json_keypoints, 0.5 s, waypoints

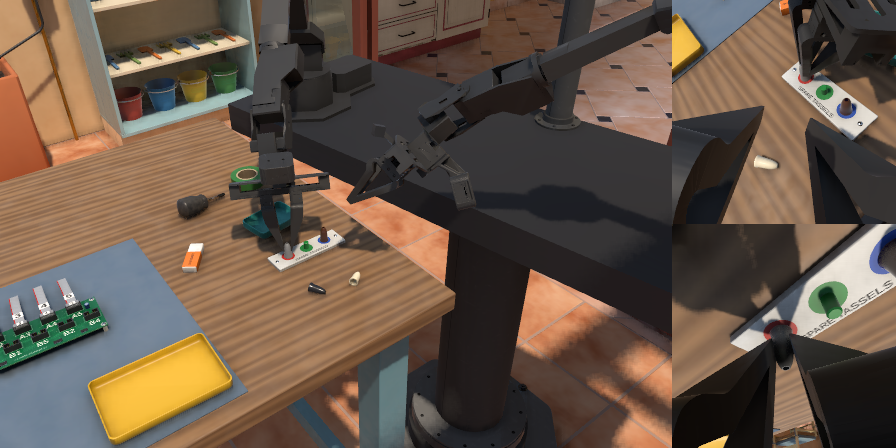R 437 -109 28, 27 37 -89, -78 62 2, 10. L 365 -24 112, 63 -44 -64, -77 -45 -46, 27. Camera 898 479 575, -57 -59 -57, -70 71 -4
{"right": {"points": [405.0, -152.5, 135.0, 448.8, -117.9, 27.7, 425.3, -99.3, 28.3]}, "left": {"points": [288.5, 29.2, 188.7, 346.7, -34.2, 101.9, 382.6, -13.2, 123.1]}}

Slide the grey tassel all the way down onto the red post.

{"right": {"points": [403.2, -152.6, 130.6, 453.9, -122.9, 23.4, 417.4, -94.1, 24.2]}, "left": {"points": [288.8, 29.2, 188.2, 346.8, -34.7, 101.7, 382.7, -13.7, 122.8]}}
